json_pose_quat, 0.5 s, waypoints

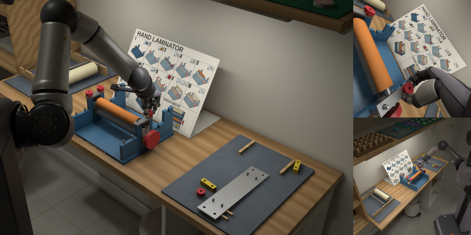R 427 -396 1001, -1 0 -100, 89 -45 -1, 20, tips 12 23 105, 20 55 105, 5 55 105, -9 36 47. Base. Camera -820 -395 1779, 84 -6 -54, -6 -100 2
{"arm": {"position": [0.427, -0.396, 1.001], "rotation": [0.003, -0.852, -0.523, 0.003], "gripper": 0.020, "thumb": [0.012, 0.023, 0.105], "index": [0.020, 0.055, 0.105], "middle": [0.005, 0.055, 0.105], "ring": [-0.009, 0.036, 0.047]}, "base": [0.000, 0.000, 0.000]}

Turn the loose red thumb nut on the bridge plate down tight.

{"arm": {"position": [0.428, -0.395, 1.001], "rotation": [0.001, -0.967, -0.256, 0.004], "gripper": 0.005, "thumb": [0.016, 0.042, 0.098], "index": [0.018, 0.048, 0.103], "middle": [0.005, 0.048, 0.102]}}
